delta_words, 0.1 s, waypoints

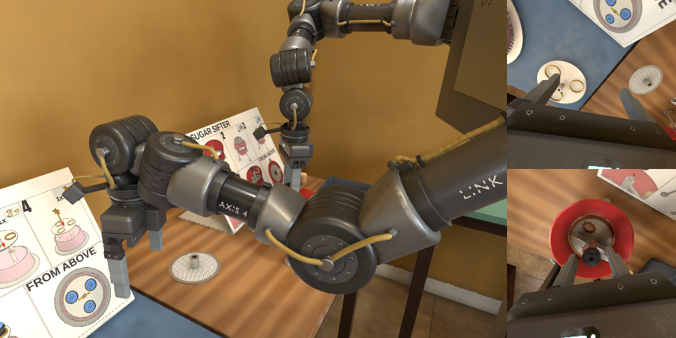R 104 362 788, 0 100 0, -16 0 99, 52. L -176 363 465, 0 100 0, 15 0 99, 110. Base. Camera 528, 1 38 93, 100 -2 0

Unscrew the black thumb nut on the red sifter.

R down 1 ccw 1 L right 0 tipaway 0
